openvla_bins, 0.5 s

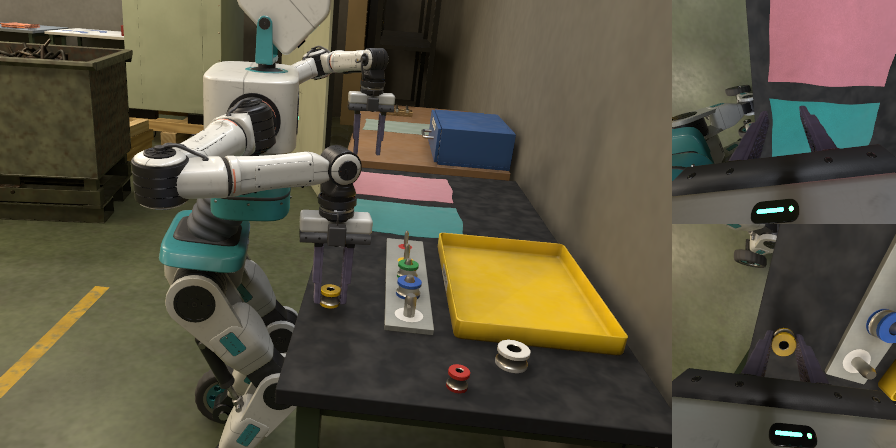R -11 137 1114, -7 93 36, 99 4 9, 38. L 91 -218 1718, -7 93 36, 100 3 9, 55. Base. Camera 567, 7 -93 -36

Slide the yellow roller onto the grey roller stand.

162 67 145 128 128 128 57 128 128 128 128 128 128 109 128 128 128
